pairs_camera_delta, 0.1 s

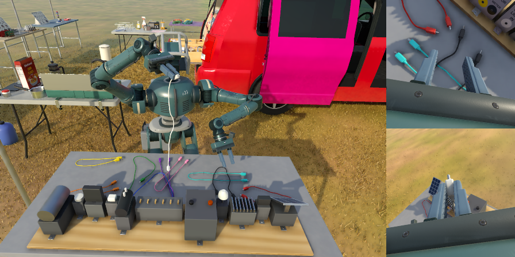R -70 -200 876, 65 65 -40, -72 35 -60, 12. L 179 177 1190, 29 95 -7, -88 23 -42, 42. Base. Camera 894, 2 -85 -52

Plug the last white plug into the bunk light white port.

R: position x=+2 y=+0 z=+0 grip=-12 | L: position x=+0 y=+0 z=+0 | base forward=+0 left=+0 turn_left=+0.0
